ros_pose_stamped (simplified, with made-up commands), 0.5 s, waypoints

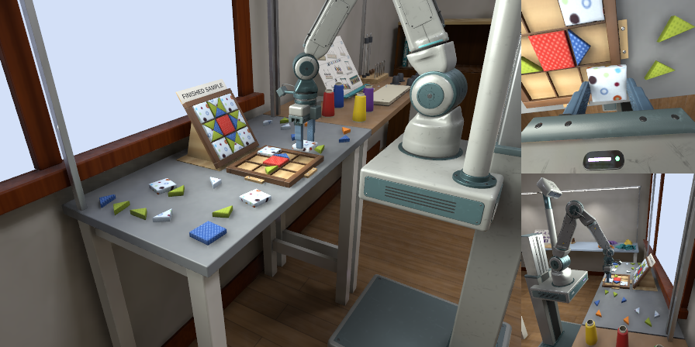R 392 112 904, 0 0 -100, 1 -100 0, 56. Base. Camera -170 1061 1300, 56 -72 -41, -80 -60 -4
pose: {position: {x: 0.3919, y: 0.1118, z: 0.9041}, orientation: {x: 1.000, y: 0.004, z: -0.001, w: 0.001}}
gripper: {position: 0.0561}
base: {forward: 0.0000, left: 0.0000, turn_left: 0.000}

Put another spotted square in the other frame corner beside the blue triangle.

pose: {position: {x: 0.3849, y: 0.1329, z: 0.8894}, orientation: {x: 1.000, y: 0.029, z: 0.000, w: -0.001}}
gripper: {position: 0.0461}
